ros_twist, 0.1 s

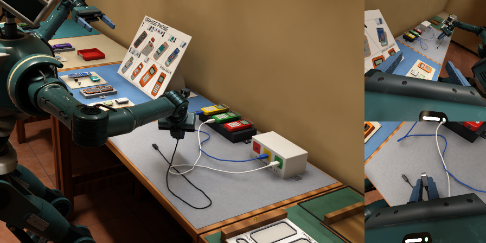R 441 -349 80, 37 51 -78, 80 -60 0, 15. L 427 243 298, 28 -89 -37, -94 -33 8, 110. Base. Camera -308 -1578 782, 48 77 -41, 86 -51 3

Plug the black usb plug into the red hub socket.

right_twist: {linear: {x: 0.101, y: -0.113, z: 0.000}, angular: {x: -0.04, y: -0.02, z: -0.72}}
right_gripper: {position: 0.000}
left_twist: {linear: {x: 0.000, y: 0.000, z: 0.000}, angular: {x: 0.00, y: 0.00, z: 0.00}}
left_gripper: {position: 0.110}
cmd_vel: {linear: {x: 0.000, y: 0.000}, angular: {z: 0.00}}
